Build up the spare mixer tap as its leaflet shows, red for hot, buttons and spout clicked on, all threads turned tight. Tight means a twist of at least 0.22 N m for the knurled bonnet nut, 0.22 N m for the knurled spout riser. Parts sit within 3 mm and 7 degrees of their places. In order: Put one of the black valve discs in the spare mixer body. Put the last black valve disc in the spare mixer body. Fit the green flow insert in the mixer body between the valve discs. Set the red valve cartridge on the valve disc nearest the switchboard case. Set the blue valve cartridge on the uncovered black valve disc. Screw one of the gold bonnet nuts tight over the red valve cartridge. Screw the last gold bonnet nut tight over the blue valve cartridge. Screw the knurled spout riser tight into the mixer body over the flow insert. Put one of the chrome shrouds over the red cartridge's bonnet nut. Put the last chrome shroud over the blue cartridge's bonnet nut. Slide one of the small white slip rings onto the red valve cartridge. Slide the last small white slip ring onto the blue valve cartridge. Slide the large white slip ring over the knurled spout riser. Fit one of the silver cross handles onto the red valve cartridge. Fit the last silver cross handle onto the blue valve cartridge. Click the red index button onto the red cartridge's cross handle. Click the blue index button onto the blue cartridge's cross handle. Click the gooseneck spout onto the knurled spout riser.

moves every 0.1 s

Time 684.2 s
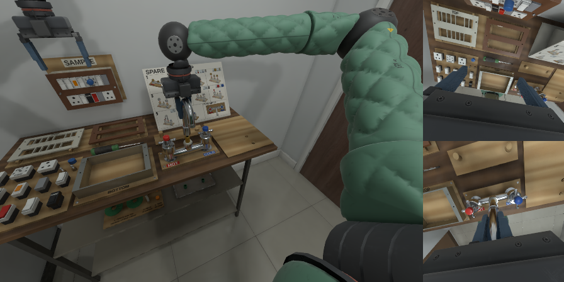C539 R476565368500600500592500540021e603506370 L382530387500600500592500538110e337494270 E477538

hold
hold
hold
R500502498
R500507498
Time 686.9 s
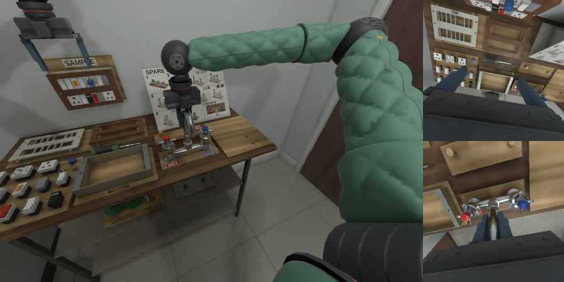C539 R476575369500600500592500540021e602510373 L382531388500600500592500538110e337494270 E477538

R500496497
hold
hold
hold
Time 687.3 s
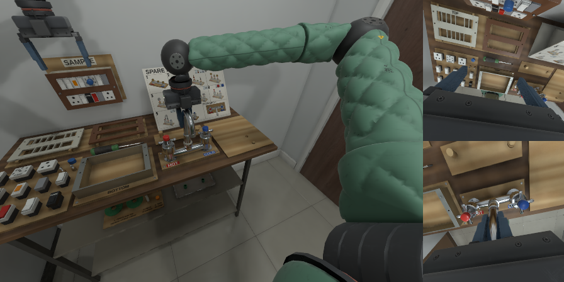C539 R476575368500600500592500540021e602510372 L382530387500600500592500538110e337494269 E477538

hold
R500497498
R500498498500500500515
hold
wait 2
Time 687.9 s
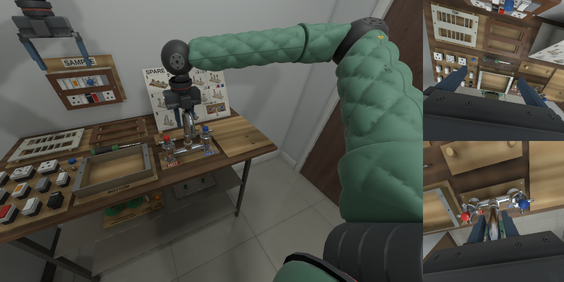C539 R476575368500600500592500540036e602510372 L382530387500600500592500538110e337494269 E477538

R500498499
R500493499
R500486499
R500474499e497491498
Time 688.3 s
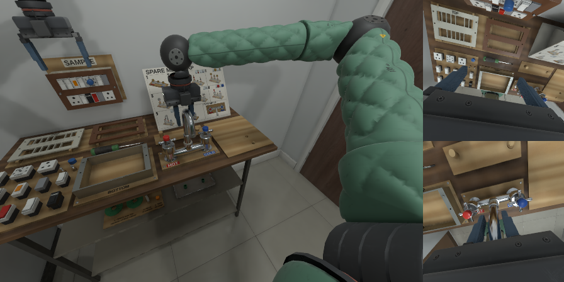C539 R476571368500600500592500540036e602509372 L382530387500600500592500538110e337494269 E477538

R500464499e497486496
R500454498e496483495
R501450497e496485495
R503453493e497485494
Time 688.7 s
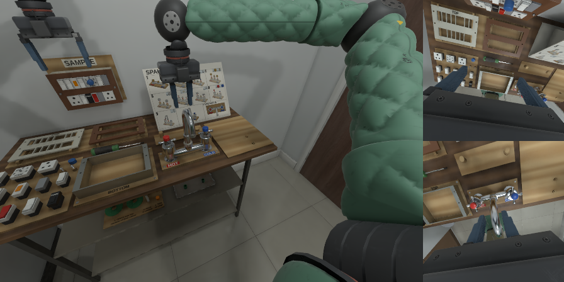C539 R477552368500600500592500540036e603502369 L382530387500600500592500538110e337494270 E477538

R505461489e498487494
R505473488
R504483489
R502493494
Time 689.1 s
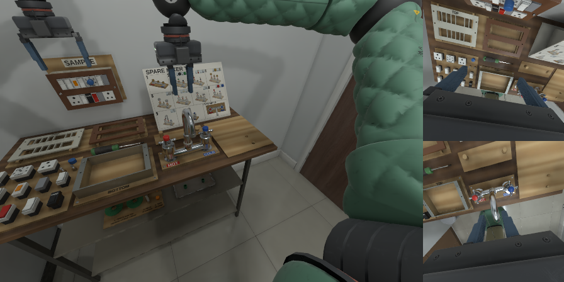C539 R478542363500600500592500540036e604497366 L382530387500600500592500538110e337494270 E477538

hold
hold
hold
hold
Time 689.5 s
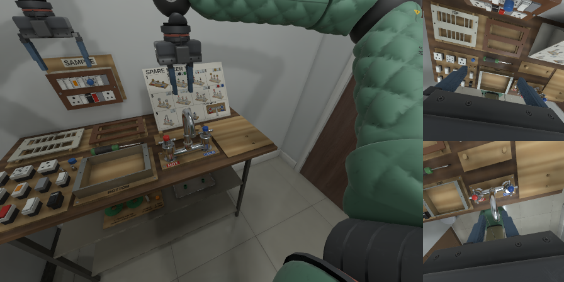C539 R478542363500600500592500540036e604497365 L382530387500600500592500538110e337494270 E477538

hold
hold
hold
hold
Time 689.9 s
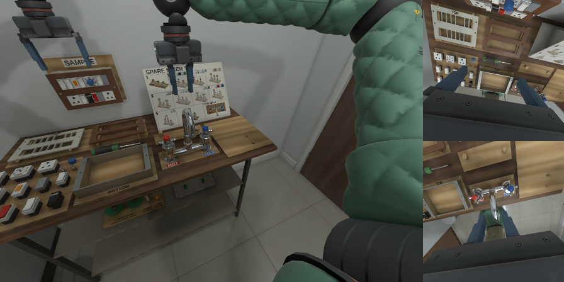C539 R478542363500600500592500540036e604497366 L382530387500600500592500538110e337494270 E477538

hold
hold
hold
hold
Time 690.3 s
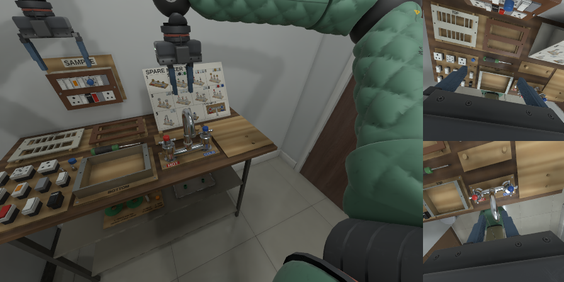C539 R478542363500600500592500540036e604497366 L382530387500600500592500538110e337494270 E477538

done
